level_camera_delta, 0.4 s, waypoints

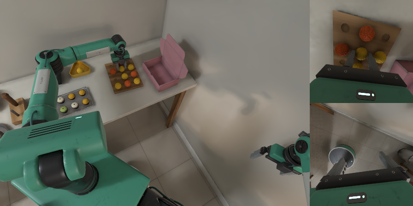R 505 662 135, 0 100 0, 87 0 -50, 110. L -150 897 803, 1 100 0, 91 -1 41, 39. Base. Camera 1785, 7 86 51, 100 -9 0

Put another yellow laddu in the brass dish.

R499500500500500500500 L442462511502501500498 B500500500
